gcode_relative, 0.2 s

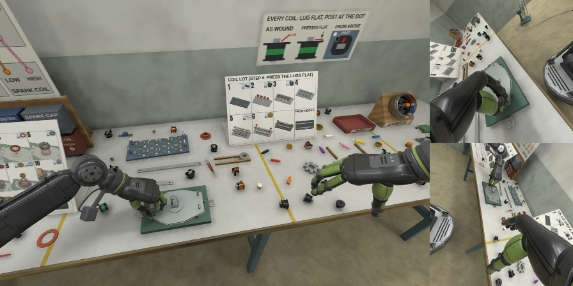R 362 -250 1015, 1 0 -100, 38 93 1, 96, tips 15 -12 123, 21 106 124, 4 106 125, -13 107 122, -28 104 102. L 383 231 842, 0 3 -100, -26 96 3, 4, tips 15 -37 124, 23 -50 123, 6 -62 124, -10 -43 56, -22 -42 51. Base. Head 6 41. Camera 105 8 1383, 75 7 -66, 10 -100 0

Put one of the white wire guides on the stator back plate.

T1 G91 G1 X0.3 Y0.1 Z-0.1
T2 G91 G1 X-0.6 Y0.1 Z2.3 A0.0 B0.0 C0.0 S0.0
